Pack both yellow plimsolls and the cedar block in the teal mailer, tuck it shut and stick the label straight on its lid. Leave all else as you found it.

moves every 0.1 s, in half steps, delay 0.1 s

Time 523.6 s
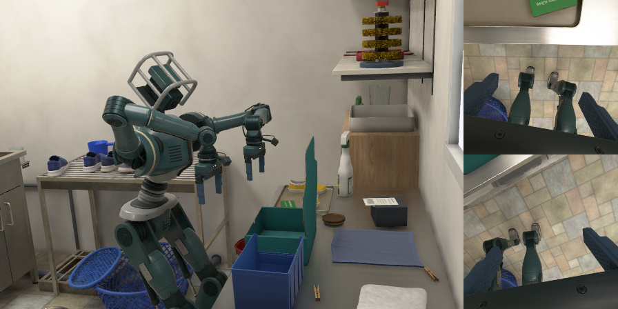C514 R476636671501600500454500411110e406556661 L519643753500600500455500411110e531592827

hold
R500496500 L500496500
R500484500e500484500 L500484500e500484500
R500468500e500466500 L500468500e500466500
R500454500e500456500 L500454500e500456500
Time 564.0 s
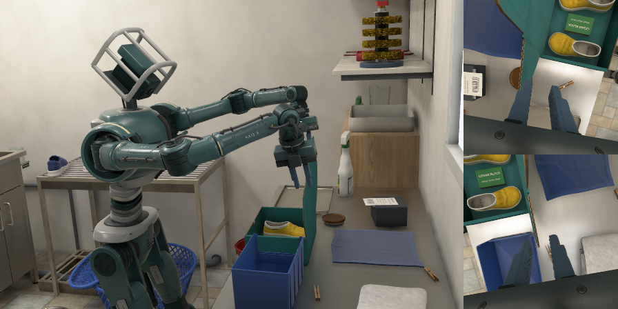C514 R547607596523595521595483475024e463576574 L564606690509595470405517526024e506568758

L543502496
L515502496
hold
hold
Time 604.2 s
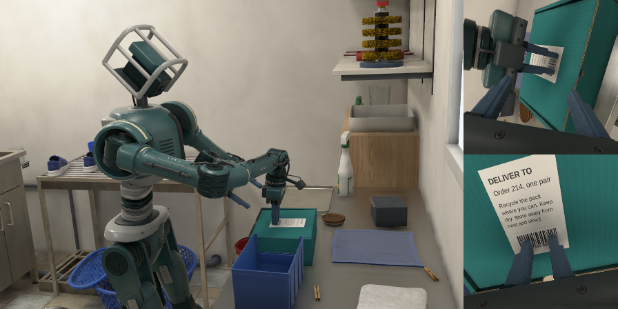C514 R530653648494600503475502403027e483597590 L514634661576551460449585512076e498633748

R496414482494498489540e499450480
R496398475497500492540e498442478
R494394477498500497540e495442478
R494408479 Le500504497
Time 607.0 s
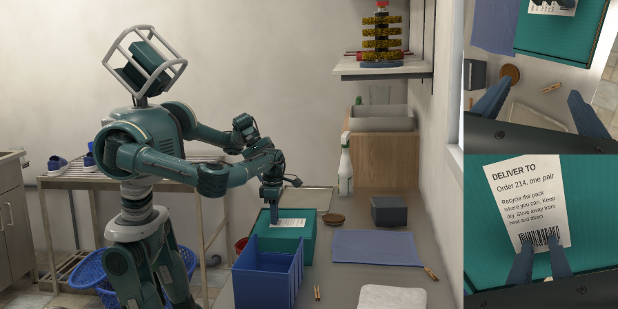C514 R529654649500600500477500403021e483597590 L532625693544584468417551520077e498614776

hold
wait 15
R500488500
R500462497500500500540
R498430491500500500540e500458484
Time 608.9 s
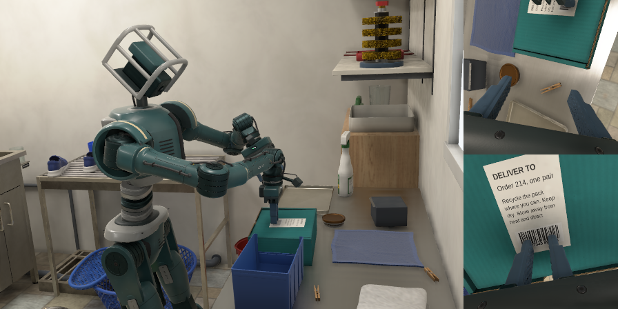C514 R529652649500600500477500403021e483597590 L532626693544584469416551520077e498614776

R494410482500500500540e499448480
R491398476498500501540
R493398475498500501540
R495412478500500500540
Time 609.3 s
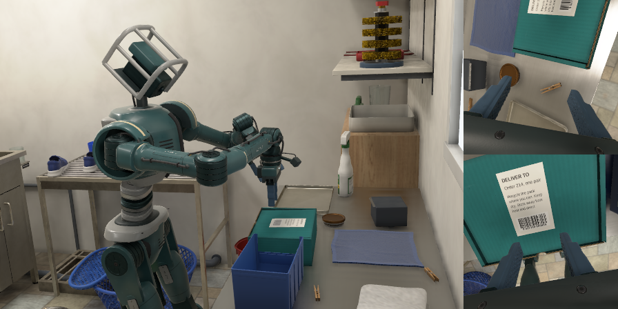C514 R528633645500600500477500403056e483588587 L532625693544584468416551520077e498614776

R495432484500500500533
R495462491
hold
hold
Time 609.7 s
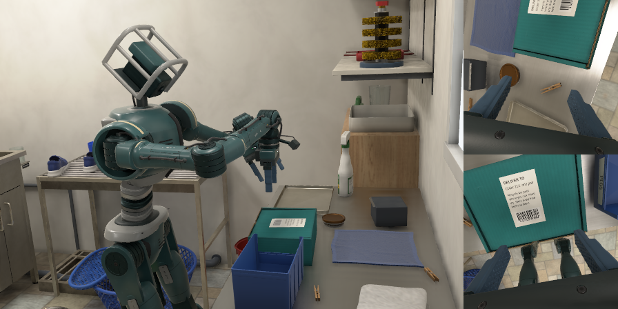C514 R527620642501600500477500403092e482581584 L532625693544584468417551520077e498614776

hold
hold
hold
hold
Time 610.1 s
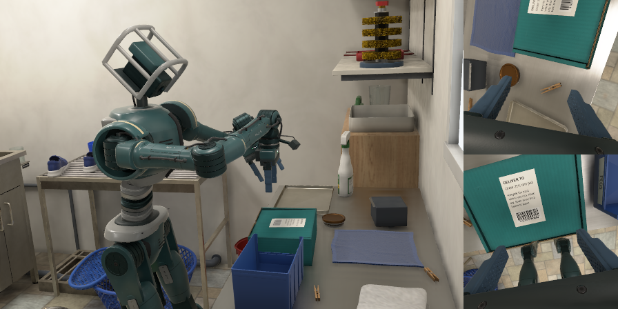C514 R527621642500600500477500403094e482581584 L532625693544584468417551520077e498614776

hold
hold
hold
hold
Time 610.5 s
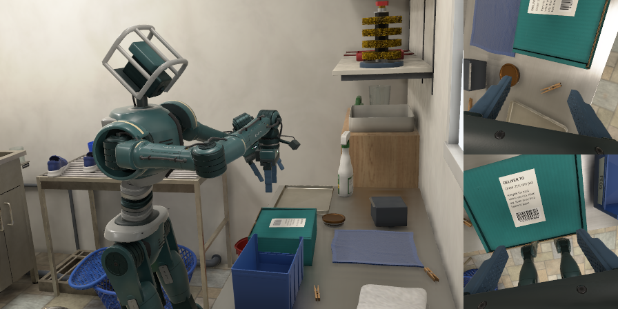C514 R527621642500600500477500403094e482581584 L532625693544584468417551520077e498614776

done
